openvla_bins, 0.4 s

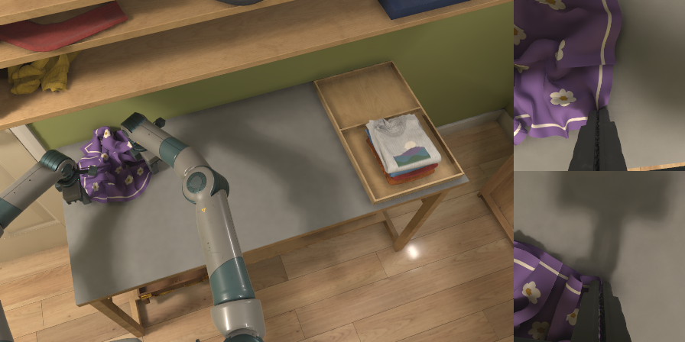R -362 -6 1586, 1 49 87, 64 66 -39, 3. L -580 97 1530, -1 45 89, 29 86 -43, 2. Base. Camera 2191, -1 -49 -87

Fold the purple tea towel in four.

128 127 128 128 128 128 0 128 128 128 128 128 128 8 128 128 128
